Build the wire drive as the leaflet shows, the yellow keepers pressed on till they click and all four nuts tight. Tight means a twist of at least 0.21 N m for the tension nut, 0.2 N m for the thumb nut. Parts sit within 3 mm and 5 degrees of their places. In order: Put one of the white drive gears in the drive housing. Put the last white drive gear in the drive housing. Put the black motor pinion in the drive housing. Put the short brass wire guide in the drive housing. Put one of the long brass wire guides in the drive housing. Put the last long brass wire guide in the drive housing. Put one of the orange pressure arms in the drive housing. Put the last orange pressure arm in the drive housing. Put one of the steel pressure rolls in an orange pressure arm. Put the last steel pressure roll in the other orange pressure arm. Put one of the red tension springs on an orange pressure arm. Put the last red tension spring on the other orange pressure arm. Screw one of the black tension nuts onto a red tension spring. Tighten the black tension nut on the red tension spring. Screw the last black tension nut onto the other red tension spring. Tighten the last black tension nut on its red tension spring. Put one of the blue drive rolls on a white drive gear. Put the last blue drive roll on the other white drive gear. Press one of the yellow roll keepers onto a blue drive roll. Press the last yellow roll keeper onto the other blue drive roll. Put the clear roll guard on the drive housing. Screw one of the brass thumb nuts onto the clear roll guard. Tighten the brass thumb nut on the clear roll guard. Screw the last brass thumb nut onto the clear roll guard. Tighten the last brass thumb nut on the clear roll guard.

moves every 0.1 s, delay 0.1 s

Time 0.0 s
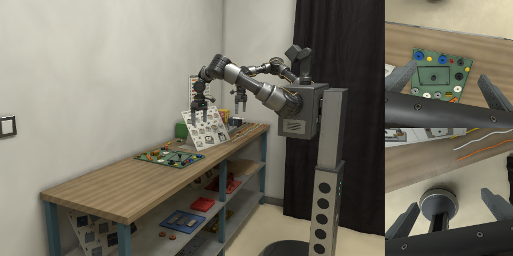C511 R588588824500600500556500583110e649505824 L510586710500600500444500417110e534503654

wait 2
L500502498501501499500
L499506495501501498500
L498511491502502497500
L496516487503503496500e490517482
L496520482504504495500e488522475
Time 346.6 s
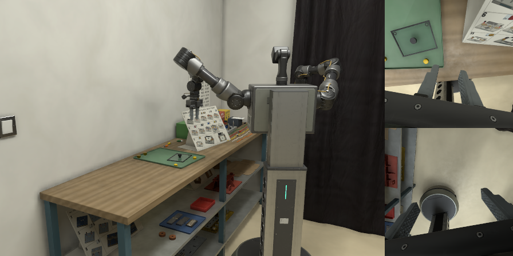C511 R699588836500600500600500498110e733507786 L503590763500600501573499568036e489492708

R503502502 L502500504
hold
hold
hold
hold
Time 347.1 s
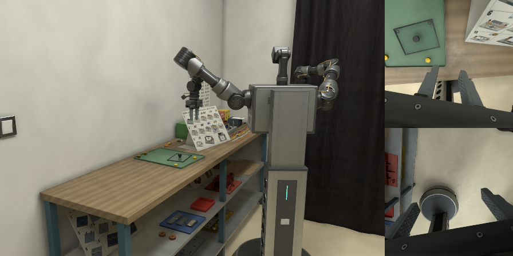C511 R700588837500600500600500498110e733507786 L503590763500600500573500568036e489492708

hold
hold
L494507493500498500500
L486515483500496500500
L477526470500494500500
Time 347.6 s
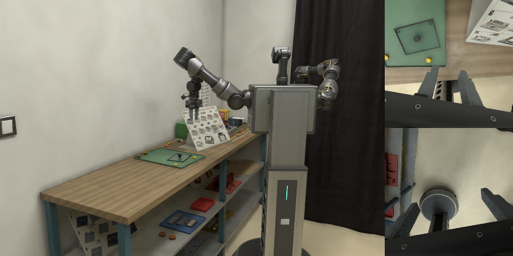C511 R700589837500600500600500498110e733507786 L502591762500600500572500569036e488494706

L471533460500492500500
L469538454500491500500
L471539452500490500500
L474538450500490501500
L476538449500490501500
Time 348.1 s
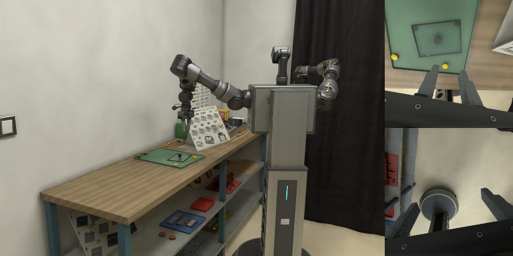C511 R699588837500600500600500498110e733507786 L488609741501600501561499579036e485504689

L478538447500490501500
L481539446499490500500
L484538446499490500500
L487537447500490501500
L491533452500492501500
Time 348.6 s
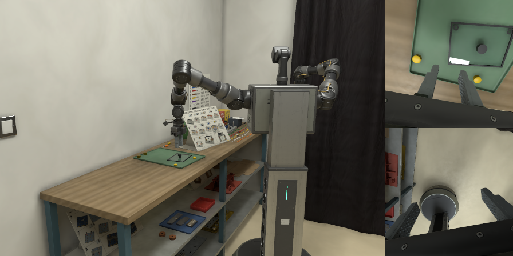C511 R699588837500600500600500498110e733507786 L478628716501600500547499588036e487512674

L494527459500493500500
L496519471499495500500
L498512482500496500500
L499506491
hold
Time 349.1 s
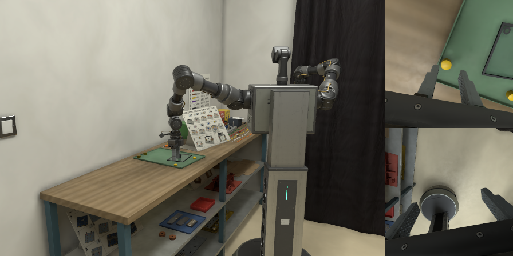C511 R699588837500600500600500498110e733507786 L475639700501600501538499592036e488517668

hold
hold
L501509501
L501517501499500501500
L500519501
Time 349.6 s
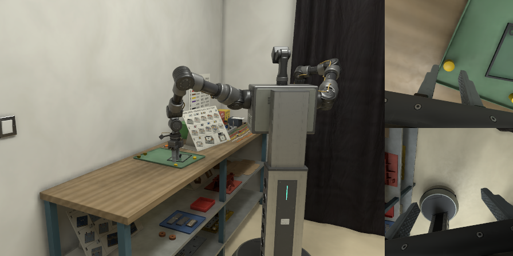C511 R699588837500600500600500498110e733507786 L475642700500600500538500593036e487519669

L500515500
hold
hold
hold
L500500500
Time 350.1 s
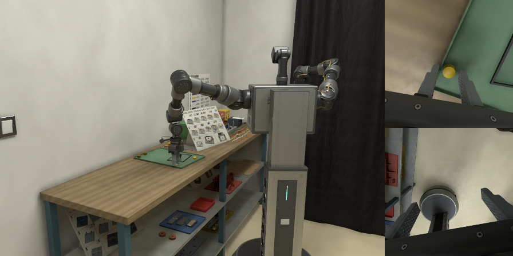C511 R699588837500600500600500498110e733507786 L476646700500600500538500593036e485522670

hold
L499501501500500499464
L500500500
hold
hold
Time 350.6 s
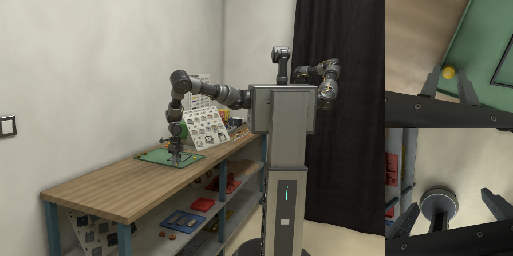C511 R699588837500600500600500498110e733507786 L475646700501600500538500593021e485522670

hold
hold
L500493500
L500482501
L501468508500501501500
L503457521500502500500
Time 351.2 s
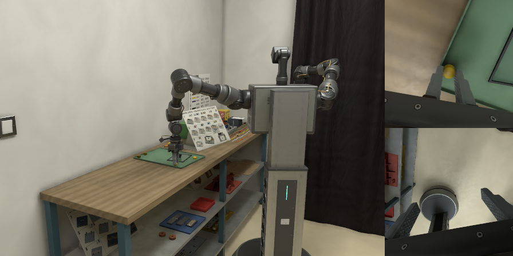C511 R699588837500600500600500498110e733507786 L475642700500600500538500592021e487517670

L506455537500504500500e506472514
L509460550500505500500e499479522
L512465557500505500500
L515467558500505499500
L518467556500505499500
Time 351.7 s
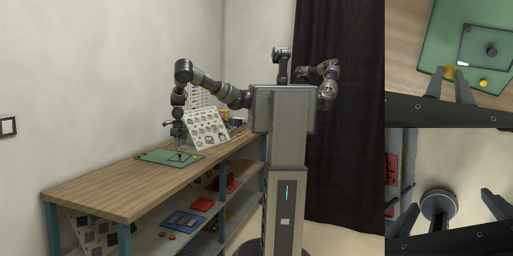C511 R699588837500600500600500498110e733507786 L479622721499600500544500590021e487506681

L521466556500505500500
L524466555500505500500
L527466555501505499500
L529467553501506499500
L531467551500506499500
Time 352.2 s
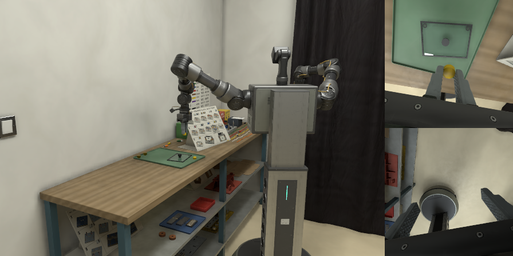C511 R699588837500600500600500498110e733507786 L490605747500600500552500585021e485500698

L531470545500505499500
L530473539500504499500
L524479529501503500500
L516486520
L509492511500501499500
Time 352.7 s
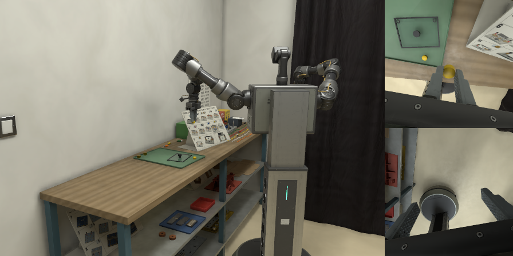C511 R699588837500600500600500498110e733507786 L504592767499600500558501581021e488494714

L504497504500501499500
hold
L500500500
hold
B500500499
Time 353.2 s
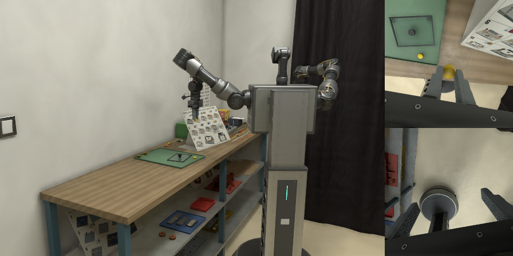C511 R699588837500600500600500498110e733507786 L505590768500600500559500581021e488493715

B505500493
B513500481
B523499469
R503503504 B532499460
L503500505 B540499453
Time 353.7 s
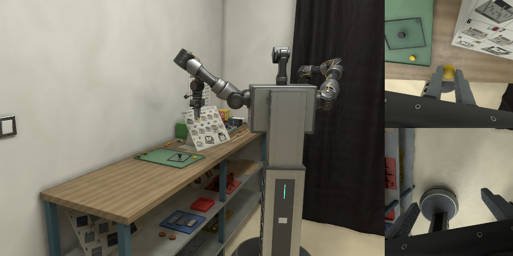C511 R711588836500600500599500489110e743507783 L512590784500600501566499575021e491493738

R502502502 B547498443
R501500500 L501500502 B551498434
R502500499 B553498430
B553498428
B552498426
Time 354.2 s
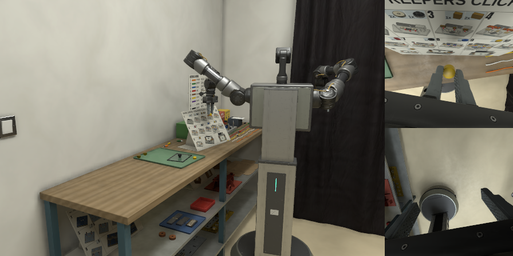C511 R746588838500600500594500466110e765507778 L541591835500600500582500558021e510493796

B549498430
B543498438
B537499447
L498499497 B529499458
R497498498 B520500471
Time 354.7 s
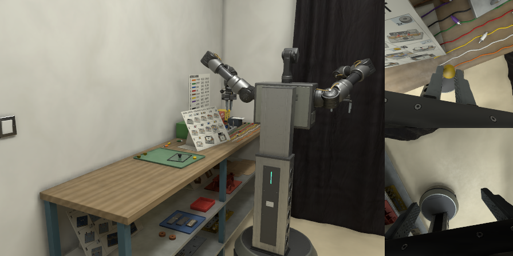C511 R779589830500600500584500446110e782507769 L578590875500600500593500538021e537493840

L497500498 B509500485
R496498500 L496500497
hold
R498498499
hold
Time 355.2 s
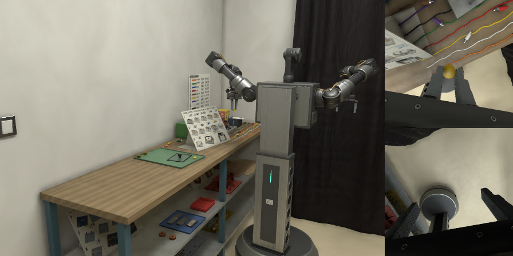C511 R783588828500600500582500443110e784507768 L583590879500600500594500534021e540493844

hold
hold
hold
hold
hold
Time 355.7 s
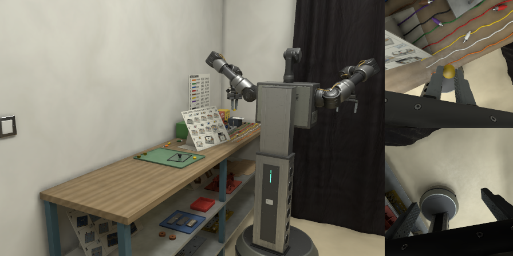C511 R784588828500600500582500443110e784507767 L584590879500600500594500534021e540493845

hold
L501506511500495500500
L501513523500488500500
L500524540500480500500
L498531553500475500500
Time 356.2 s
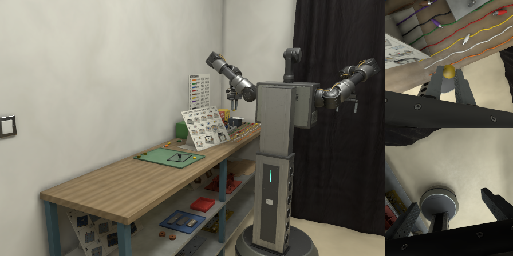C511 R784588828500600500582500443110e784507767 L585594885500600500590500543021e542497852

L494535560500471500500
L490535561501470500500
L486535558502470500500
L483534555502471500500
L481530549501474500500
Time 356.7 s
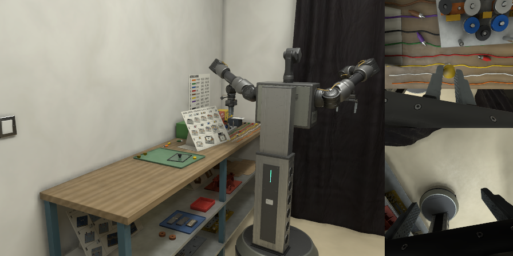C511 R784588828500600500582500443110e784507767 L580611914500600499559501581021e551511871

L481525541501478500500
L486518529501485500500
L491511518501490501500
L496504508
L499500503501498500500
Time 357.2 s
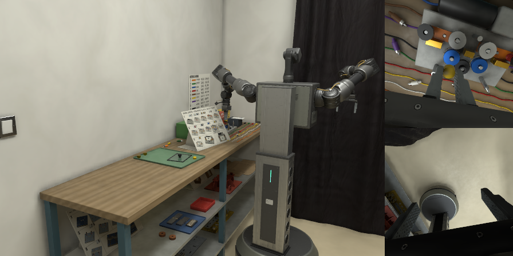C511 R783588828500600500582500443110e784507767 L573621929500600500533500594021e556518878

hold
hold
hold
L499511500
L499521500
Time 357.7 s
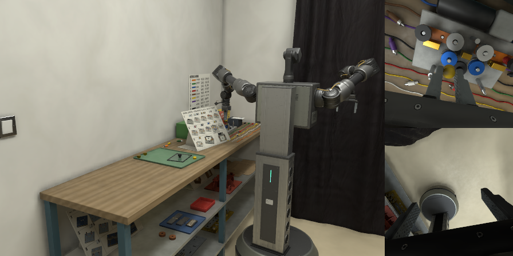C511 R784588828500600500582500443110e784507767 L573621930500600500532500595021e555519879

L499525500
L500521501
L500516500
L500511499
L501505499
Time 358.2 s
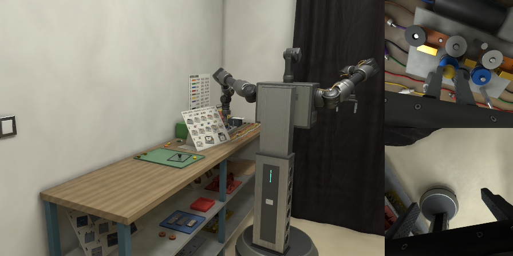C511 R784588828500600500582500443110e784507767 L573632930500600500532500595021e556525881

hold
hold
L500502500
L500505499
L500507499
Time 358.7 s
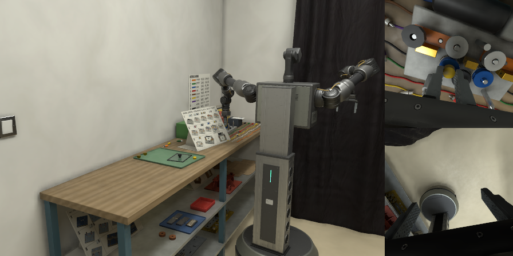C511 R784588828500600500582500443110e784507767 L573633930500600500532500595021e557525882

L500508499
L500508499
hold
L500504499
L500501499
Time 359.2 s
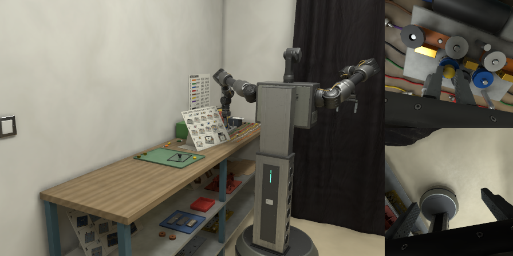C511 R784588828500600500582500443110e784507767 L573633930500600501532499595021e557525882

L500498499
L500496499
L500495499
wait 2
L500497499
L500499499500500500511
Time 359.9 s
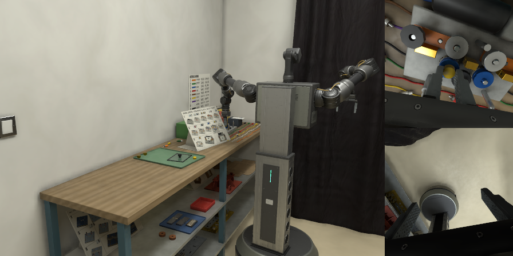C511 R784588828500600500582500443110e784507767 L573633930500600500532500595021e556525881

L500500499
hold
hold
L500498500
L500486499
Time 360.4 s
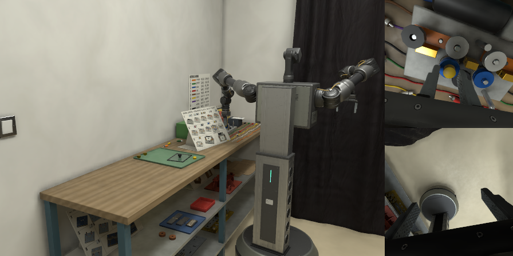C511 R784588828500600500582500443110e784507767 L573633930500600500532500595032e556525881

L503472496500502500504
L515465483500509500500
L527468467500517501500
L537476455500523501500
L540484450500526500500
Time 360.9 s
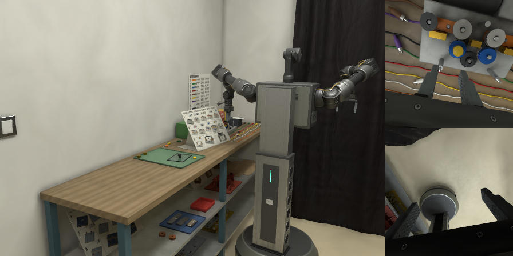C511 R784588828500600500582500443110e784507767 L582619919500600501550499587036e553515875

L543488448499528500500
L543489448499528500500
L543489448499528500500
L542490449499527500500
L538491454499524500500
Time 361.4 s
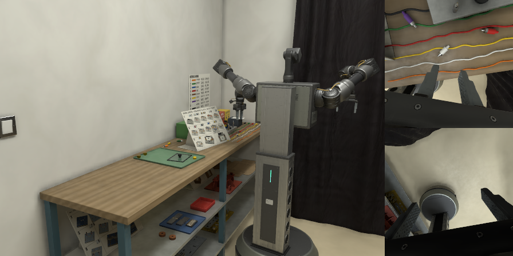C511 R784588828500600500582500443110e784507767 L602613894500600501584500555036e559505873

L531493462499520499500
L522495473499514499500
L514497483499509499500
L507499491
L503500497499502500500
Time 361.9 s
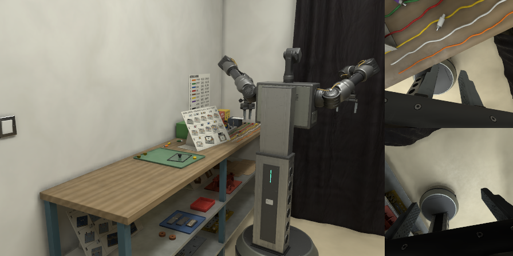C511 R784588828500600500582500443110e784507767 L612611882500600500594500535036e566500874

hold
L500500500500500500500
hold
hold
B498500503
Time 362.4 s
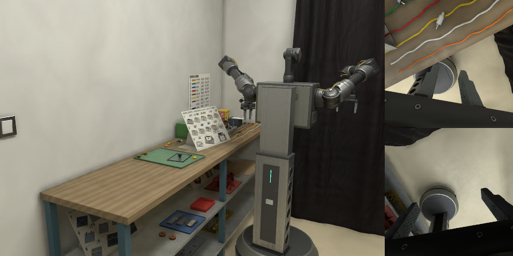C511 R784588828500600500582500443110e784507767 L612611882500600500594500534036e566500874

B493500511
B484500523
B475499536
R496497498 L496499497 B467499548
B461498559
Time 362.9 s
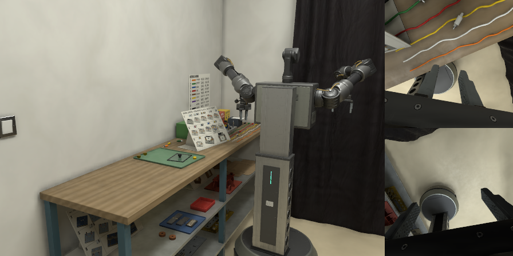C511 R771589833500600500587500450110e777507772 L596611870500600500590500543036e550500859

R497498500 B454497567
L499499499 B450496574
B447496576
B445496578
R501500499 B443496580
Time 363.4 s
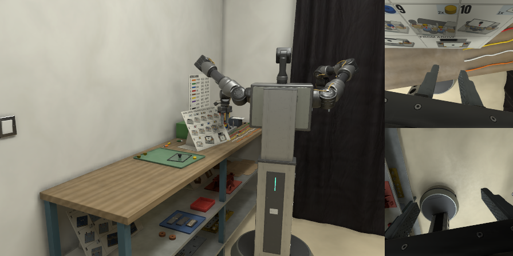C511 R732588840500600500597500475110e754507783 L553611830500600500576500565036e513500807

L501499499 B443496581
B446496577
B449496573
B455497564
B460498556
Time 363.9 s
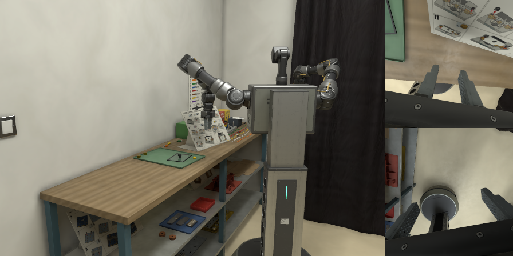C511 R692588836500600500600500502110e729507787 L523611777500600500555500583036e490500744

L502500502 B467498545
R503501501 L502500502 B475499536
B483499524
L501500503 B492499511
R502502502
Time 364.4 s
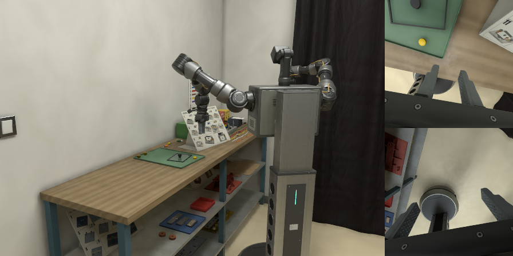C511 R677588830500600500599500513110e719507786 L515611753500600500546499589036e487500717

hold
hold
hold
hold
L497507494500498500500 B500500500
